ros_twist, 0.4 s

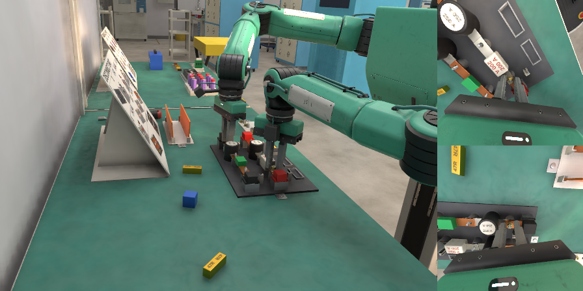R 602 -95 851, 1 0 -100, 23 -97 0, 18. L 526 89 849, 0 0 -100, -69 72 0, 18. Base. Camera 863 861 1229, -22 -90 -38, -97 22 4

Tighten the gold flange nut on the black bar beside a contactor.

right_twist: {linear: {x: 0.001, y: 0.000, z: -0.002}, angular: {x: 0.01, y: 0.00, z: 1.38}}
right_gripper: {position: 0.018}
left_twist: {linear: {x: 0.000, y: 0.001, z: 0.001}, angular: {x: -0.01, y: -0.01, z: 1.40}}
left_gripper: {position: 0.018}
cmd_vel: {linear: {x: 0.000, y: 0.000}, angular: {z: 0.000}}
